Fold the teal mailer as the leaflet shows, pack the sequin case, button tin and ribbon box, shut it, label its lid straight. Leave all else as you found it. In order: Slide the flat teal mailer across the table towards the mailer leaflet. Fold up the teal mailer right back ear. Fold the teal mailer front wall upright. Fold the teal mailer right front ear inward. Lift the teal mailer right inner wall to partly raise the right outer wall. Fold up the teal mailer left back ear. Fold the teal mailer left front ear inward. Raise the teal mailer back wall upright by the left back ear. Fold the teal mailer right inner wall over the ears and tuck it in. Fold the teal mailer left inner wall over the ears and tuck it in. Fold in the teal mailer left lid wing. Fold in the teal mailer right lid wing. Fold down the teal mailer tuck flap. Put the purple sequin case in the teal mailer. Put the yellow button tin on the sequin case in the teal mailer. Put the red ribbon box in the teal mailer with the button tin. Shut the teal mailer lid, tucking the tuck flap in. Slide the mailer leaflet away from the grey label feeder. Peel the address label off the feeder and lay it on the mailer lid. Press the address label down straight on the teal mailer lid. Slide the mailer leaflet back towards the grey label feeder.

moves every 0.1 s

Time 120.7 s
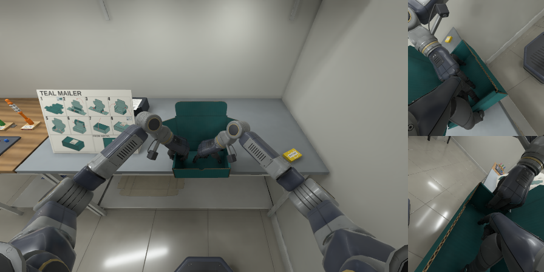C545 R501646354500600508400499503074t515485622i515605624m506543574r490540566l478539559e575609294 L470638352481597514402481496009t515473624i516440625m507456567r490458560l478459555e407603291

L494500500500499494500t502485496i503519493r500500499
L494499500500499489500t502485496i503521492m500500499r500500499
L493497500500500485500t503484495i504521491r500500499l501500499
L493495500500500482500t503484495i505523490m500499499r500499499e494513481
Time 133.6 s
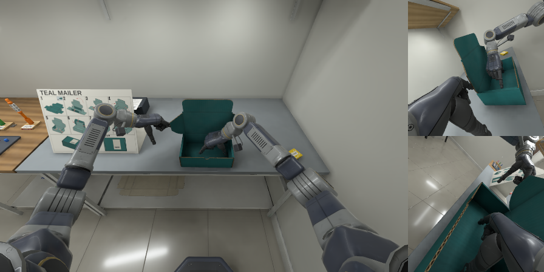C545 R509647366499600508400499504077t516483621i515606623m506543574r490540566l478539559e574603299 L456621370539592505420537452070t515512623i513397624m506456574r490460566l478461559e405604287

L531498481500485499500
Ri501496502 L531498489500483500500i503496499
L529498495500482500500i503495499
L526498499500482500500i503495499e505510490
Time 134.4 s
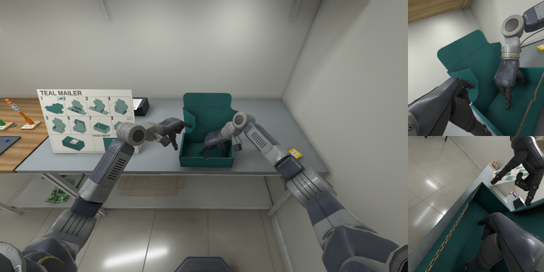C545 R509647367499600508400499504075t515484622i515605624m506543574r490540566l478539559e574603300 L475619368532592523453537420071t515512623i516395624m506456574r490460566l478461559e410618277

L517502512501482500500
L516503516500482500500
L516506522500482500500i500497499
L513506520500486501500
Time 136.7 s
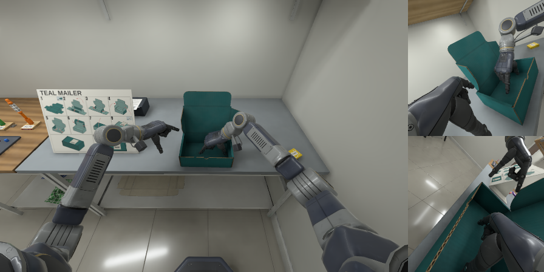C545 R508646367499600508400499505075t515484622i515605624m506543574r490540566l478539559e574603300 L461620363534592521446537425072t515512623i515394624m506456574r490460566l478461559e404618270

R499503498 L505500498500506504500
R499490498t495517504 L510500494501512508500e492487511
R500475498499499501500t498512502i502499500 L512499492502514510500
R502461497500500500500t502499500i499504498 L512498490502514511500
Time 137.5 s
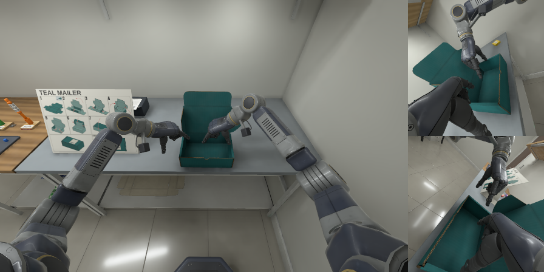C546 R514625364498600507400497508070t515489623i516604624m506543574r490540566l478539559e579597300 L470620356514598515413519454072t515512623i515394624m506456574r490460566l478461559e401608279

R535484499500505507500e521504487 L519501495502515509500
R539488498500506508500t500499500e520507484 L524502497501515508500
R541490498500506508500 L528503500501515508500
R541492499500506508500 L532504503502516507500
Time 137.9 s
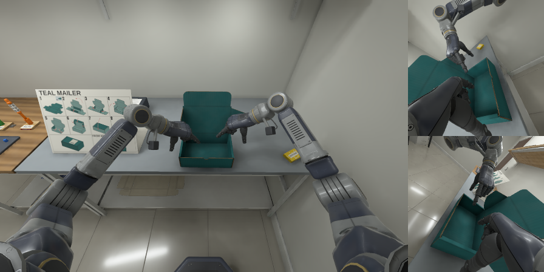C546 R530619364486599509403485517072t515488623i515605624m506543574r490540566l478539559e588600293 L480621356505599515403508476072t515512623i515394624m506456574r490460566l478461559e404602289

R542496502500509507500 L533506504502516506500
R543499504500512507500 L532508504502515506500
R543500505501513507500 L527515503502512506500
R542501505501513507500e512505484 L519524503503508505500e516498510
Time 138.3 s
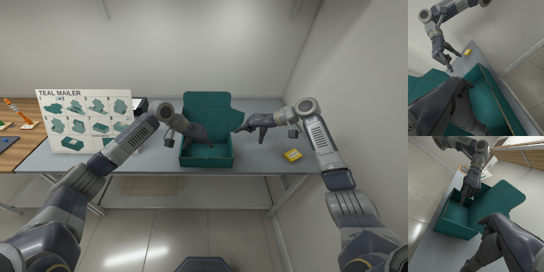C546 R546619366478597512408475532072t515488623i515605624m506543574r490540566l478539559e594604285 L492626358499599517400500495072t515512623i515394624m506456574r490460566l478461559e414597299

R540501506500513506500 L511533502503504504500e510506501
R537501508500512506500 L505538501502501503500e507513495
R527501516500511506500 L502535500502500502500e505513494
R517501525500509505500 L500528500
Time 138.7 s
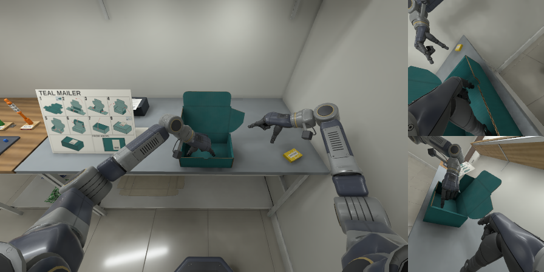C546 R562619371471594517419467548072t515488623i515605624m506543574r490540566l478539559e597605281 L495641359495598520400495499072t515512623i515394624m506456574r490460566l478461559e417601298

R505501534499507505500 L499522499
R496501537499505504500 L499518499
R482501522499498502500 L499512499
R473501504498491502500
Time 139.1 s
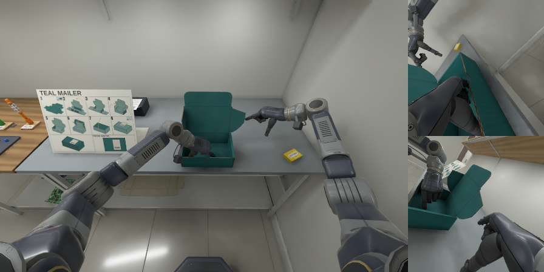C545 R559620385465593515422463551072t515488623i515605624m506543574r490540566l478539559e593598292 L496647360498598521400498499073t514512623i513391622m506456574r490460566l478461559e418604297

R476501492496489502500 Lt501500500i503505502
R484500485495490502500
R490500475496493503500 Li504506503
R492502468497498502500e509519479
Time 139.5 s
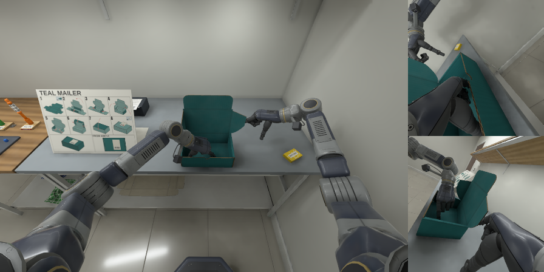C545 R552620376460592505418462543072t515488623i514605624m506543574r490540566l478539559e590599293 L496647360498598521400498499074t515513623i513392622m506456574r490460566l478461559e418604296

R486502467498504501500i501501500 Li504507503
R476500469499510500500 Li504507503
R470498476500514500500 L498509498t501498501
R468497485500516500500i503503499 Li505507503
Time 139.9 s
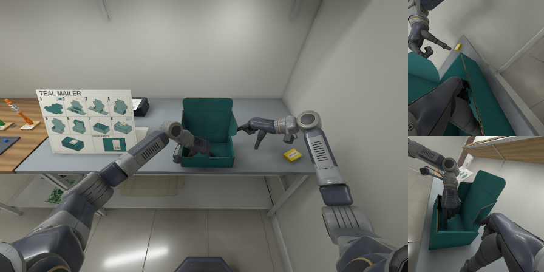C545 R544621366461592509425463555071t515488623i513603624m506543574r490540566l478539559e591612278 L496647360498598522400499499074t515514622i514393623m506456574r490460566l478461559e418605296

R470496492500517500500i504503499 Li505507503
R472497496500518500500i504504499
R475498500500518500500 Lt501497501i505508503
R477499503500518500500i503507498
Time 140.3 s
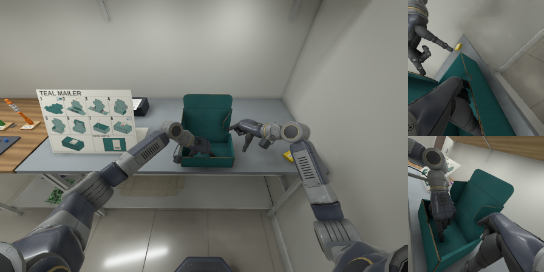C545 R532619364466592520445463575071t515488623i516603625m506543574r490540566l478539559e587620272 L496647360498598522400499498074t515513623i514392623m506456574r490460566l478461559e418605297

R479500506500518500500i502507498 Li505509503
R480500509501518500500e489505503
R482500511501518500500 L498509498t501497501i505510504
R484501513500518500500i500504498 Li505511504
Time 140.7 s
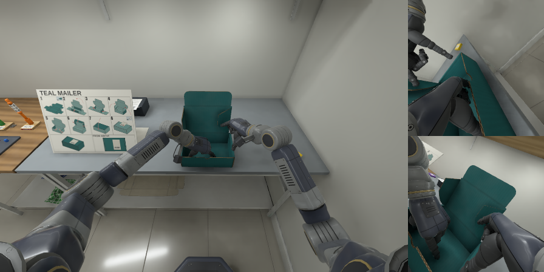C545 R524619368472592529468463587072t515488623i517606624m506543574r490540566l478539559e582622273 L496647360498598522400499498074t515513623i514392623m506456574r490460566l478461559e418605297

R485503518500518500500 Li506511504
R486506521501517499500i499504498 Li506512504
R492505514501511499500
R498502503500503500500 Lt501496501
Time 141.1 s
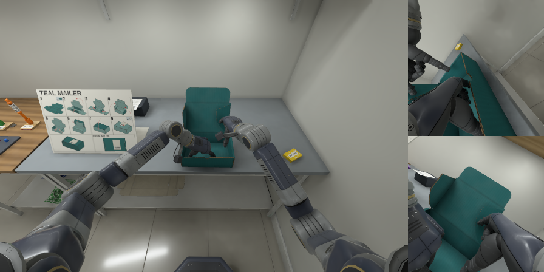C545 R520620375479591535486462591071t515488623i515604624m506543574r490540566l478539559e575623278 L496646360498598522400499498074t515513623i515392623m506456574r490460566l478461559e418604297

R506498488499495500500 Li505513504
R513496476499489500500
R518497475499486500500i499506497 Li505514504
R521499478499484500500i499506497 Li505515504
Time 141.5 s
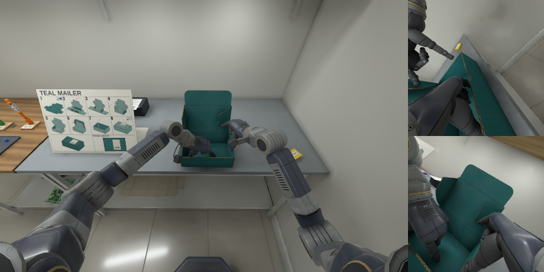C545 R524619367474591531474462589072t515488623i516605624m506543574r490540566l478539559e578624271 L496646360499598522400499498073t515513623i515392623m506456574r490460566l478461559e418605297

R524502482500484499500e519499484 Li505515505
R527504486500485500500 Lt501496501i505516505
R534503493499485500500i500505498
R537498498500487500500i500501500
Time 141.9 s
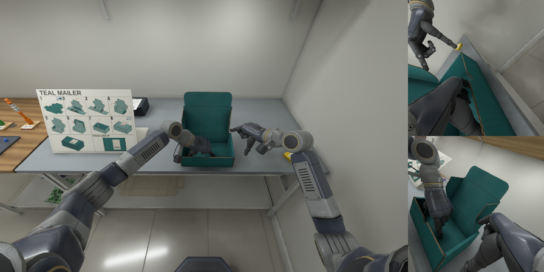C545 R538620361468592524452463580073t515488623i515607623m506543574r490540566l478539559e586623266 L496646360499598522400499498073t515512623i515393623m506456574r490460566l478461559e418604297

R522485499505497500500i500499500
R503471498509507501500i500498501 Lt501496500
R493465497510512501500
R490465498510513501500
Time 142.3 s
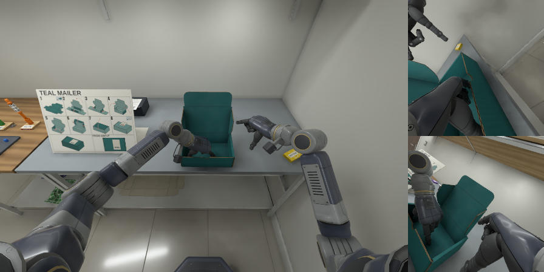C545 R540608361470587539461452578072t515488623i515606624m506543574r490540566l478539559e586624264 L496646360498598522400499498071t515511622i515393623m506456574r490460566l478461559e418604297

R486467500510512500500 Lt501496501
R482468502511512500500
R477468503511512501500 Li505515504
R472468503511511501500
